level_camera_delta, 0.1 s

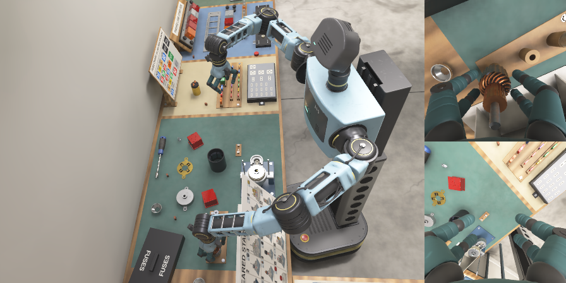R -114 1041 1060, 0 100 0, 76 0 65, 59, tips 19 -38 120, 19 38 121, -19 38 120, -19 -38 120. L -194 1265 427, 0 100 1, 55 0 83, 53, tips 19 35 131, 19 -35 131, -19 -35 131, -19 35 131. Base. Camera 2124, -13 80 59, 99 16 0

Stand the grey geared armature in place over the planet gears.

R500500500500500500499t500500500i500500500m500500500r500501500 L500500500500500500477t500488500i500512500m500512500r500488500 B500500500
